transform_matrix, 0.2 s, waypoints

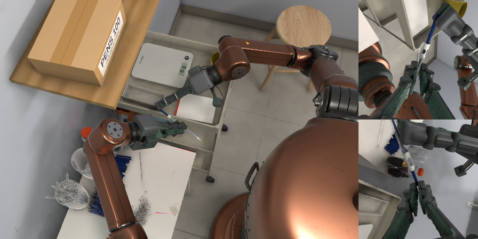R 533 -233 974, 74 52 -43, 6 58 81, 4. L 457 -172 960, -57 -51 -64, -34 -56 75, 7. Camera 314 209 1976, 14 -37 -92, -96 -28 -3
right matrix: -0.668 0.062 0.741 0.533 0.629 0.578 0.519 -0.233 -0.396 0.814 -0.425 0.974; gripper: 0.004
left matrix: 0.747 -0.343 -0.570 0.457 -0.649 -0.564 -0.511 -0.172 -0.146 0.752 -0.643 0.960; gripper: 0.007

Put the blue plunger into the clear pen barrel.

right matrix: -0.670 0.061 0.740 0.531 0.627 0.579 0.521 -0.232 -0.397 0.813 -0.426 0.974; gripper: 0.000
left matrix: 0.748 -0.342 -0.569 0.457 -0.648 -0.563 -0.512 -0.172 -0.146 0.752 -0.643 0.960; gripper: 0.000
